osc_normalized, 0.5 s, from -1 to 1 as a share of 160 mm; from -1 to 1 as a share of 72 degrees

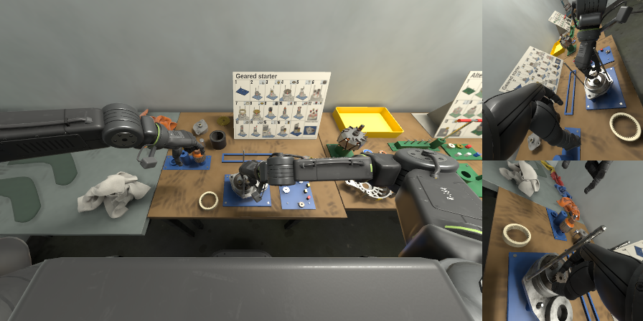R 383 -23 105, 0 -1 -100, 71 70 -1, 8, tips 12 25 104, 13 54 105, 6 37 55, -8 35 49, -18 34 44. L 408 154 216, 0 0 -100, -57 82 0, 41, tips 13 -3 105, 13 -76 105, 5 -37 62, -8 -34 56, -17 -33 50. Base. Head 0 56. Camera 124 1 625, 56 0 -83, 0 -100 0

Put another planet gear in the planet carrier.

[-0.002, 0.001, -0.047, 0.000, 0.000, 0.000, 1.00, 0.000, 0.000, 0.000, 0.000, 0.000, 0.000, 0.000, 0.000, 0.000, 0.000, 0.000, 0.000, 0.005, 0.000, 0.006, 0.000, 0.000, 0.000, 0.000, 0.000, 0.000, -0.01, 0.000, 0.000, 0.000, 0.000, 0.000, 0.000, 0.000, 0.000, 0.000, 0.000, 0.000, 0.000, 0.000, 0.000, 0.000, 0.000, 0.000, 0.000, 0.000, 0.000]
